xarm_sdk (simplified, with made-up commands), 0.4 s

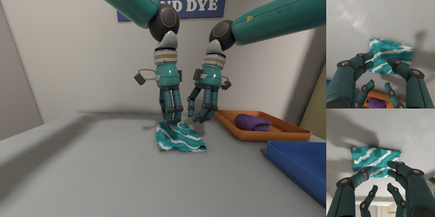R 529 -59 84, -12 26 -96, -93 -38 1, 30, tips 0 -24 145, 12 23 146, -12 23 147. L 493 24 85, 0 -6 -100, 92 38 -2, 30, tips 0 24 146, 12 -23 146, -12 -23 146. Base. Head 6 17. Camera 195 9 206, 95 10 -29, 10 -99 0
right.set_servo_cartesian([528.9, -58.6, 83.9, 179.4, 16.6, -68.1])
right.set_gripper_position(201)
right.move_thumb(0.0, -24.1, 145.3)
right.move_index(11.5, 22.7, 146.4)
right.move_middle(-11.5, 23.1, 146.8)
left.set_servo_cartesian([493.3, 24.4, 85.0, -178.6, 3.0, 112.7])
left.set_gripper_position(200)
left.move_thumb(0.0, 23.9, 145.7)
left.move_index(11.5, -22.9, 146.4)
left.move_middle(-11.5, -22.8, 146.5)
base.move(0.0, 0.0, 0.0)
head.move(5.8, 17.1)

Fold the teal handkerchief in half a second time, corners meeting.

right.set_servo_cartesian([484.8, -88.3, 99.7, 179.6, 6.0, -67.9])
right.set_gripper_position(203)
right.move_thumb(0.0, -24.5, 145.2)
right.move_index(11.5, 22.0, 146.5)
right.move_middle(-11.5, 23.2, 146.7)
left.set_servo_cartesian([443.9, 8.0, 100.9, -178.8, 4.6, 112.9])
left.set_gripper_position(203)
left.move_thumb(0.0, 24.6, 145.4)
left.move_index(11.5, -23.0, 146.4)
left.move_middle(-11.5, -22.5, 145.9)
base.move(-0.1, -0.1, 0.0)
